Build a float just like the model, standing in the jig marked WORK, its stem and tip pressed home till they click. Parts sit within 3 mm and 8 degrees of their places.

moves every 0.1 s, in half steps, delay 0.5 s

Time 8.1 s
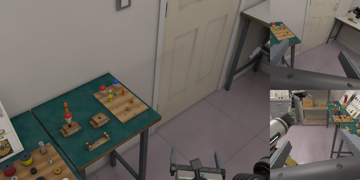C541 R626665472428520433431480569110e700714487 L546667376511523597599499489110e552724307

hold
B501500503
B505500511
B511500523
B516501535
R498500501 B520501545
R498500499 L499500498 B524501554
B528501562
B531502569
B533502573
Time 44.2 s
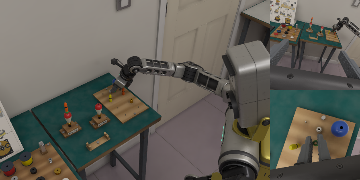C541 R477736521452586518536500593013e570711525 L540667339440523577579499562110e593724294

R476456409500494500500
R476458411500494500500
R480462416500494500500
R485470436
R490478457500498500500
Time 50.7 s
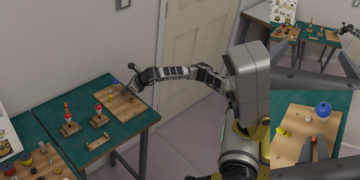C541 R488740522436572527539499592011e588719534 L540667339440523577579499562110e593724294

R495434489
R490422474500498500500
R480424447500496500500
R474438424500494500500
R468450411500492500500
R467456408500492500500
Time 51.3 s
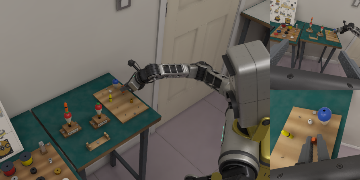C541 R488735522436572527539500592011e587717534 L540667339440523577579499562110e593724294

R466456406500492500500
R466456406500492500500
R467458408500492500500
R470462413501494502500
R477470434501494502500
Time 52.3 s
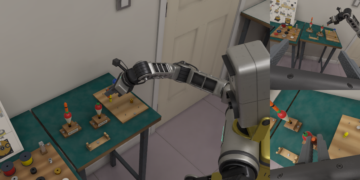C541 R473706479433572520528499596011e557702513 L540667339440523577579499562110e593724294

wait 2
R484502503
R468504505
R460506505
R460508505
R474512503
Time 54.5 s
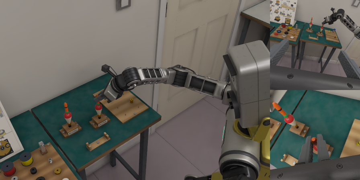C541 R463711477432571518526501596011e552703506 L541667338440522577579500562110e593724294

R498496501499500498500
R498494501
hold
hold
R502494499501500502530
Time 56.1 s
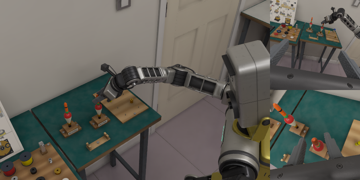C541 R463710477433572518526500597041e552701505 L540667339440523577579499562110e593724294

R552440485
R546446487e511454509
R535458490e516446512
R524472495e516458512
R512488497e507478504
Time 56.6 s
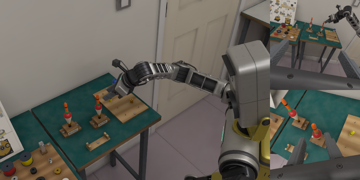C541 R475700473433572518526500597041e554699509 L540667339440523577579499562110e593724294

R504496499
hold
hold
hold
hold
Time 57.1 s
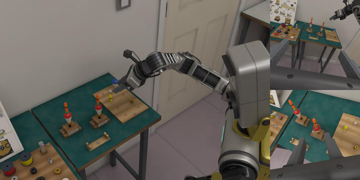C541 R485689471433572518526500596041e557687511 L540667339440523577579499562110e593724294

hold
hold
hold
hold
hold
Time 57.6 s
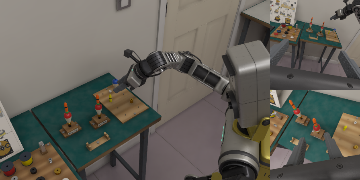C541 R485689471433572518526500597041e558686511 L540667339440523577579499562110e593724294

hold
hold
hold
hold
hold
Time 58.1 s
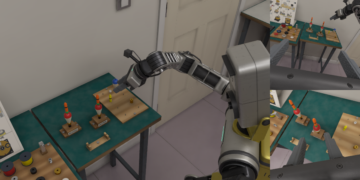C541 R485689471433572518526500597041e558686511 L540667339440523577579499562110e593724294

done
